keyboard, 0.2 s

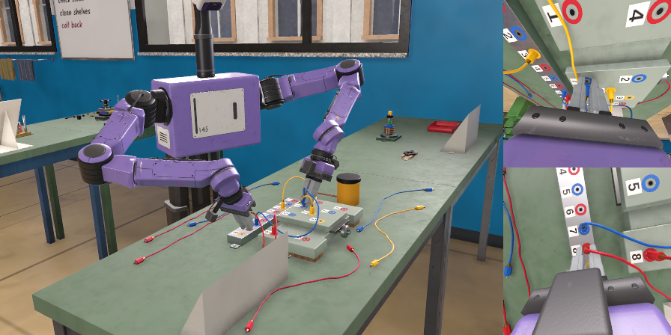R -33 558 1284, 28 87 41, 83 0 -56, 12. L 153 515 1365, -35 90 -25, 59 0 -81, 12. Base. Camera 605, -1 29 96, 100 3 0

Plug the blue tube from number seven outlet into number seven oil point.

R> x12 L> f4 x12
